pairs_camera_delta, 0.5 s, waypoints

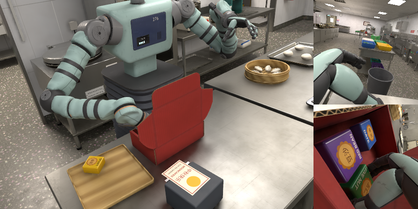R 27 145 891, 35 92 17, 78 -38 50, 53, tips 13 6 105, 18 71 105, 3 72 105. L 286 -236 864, -27 85 -44, -82 3 57, 81, tips 13 10 103, 18 -89 104, 3 -89 105. Base. Camera 591, -10 -87 -49

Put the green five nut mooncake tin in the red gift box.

R: position x=+0 y=+0 z=+0 rotation rx=-0.1 ry=+0.0 rz=+0.0 grip=+2 thumb thumb_x=+0 thumb_y=-1 thumb_z=+0 index index_x=+0 index_y=+1 index_z=+0 middle middle_x=+0 middle_y=+1 middle_z=+0 | L: position x=+0 y=+0 z=+0
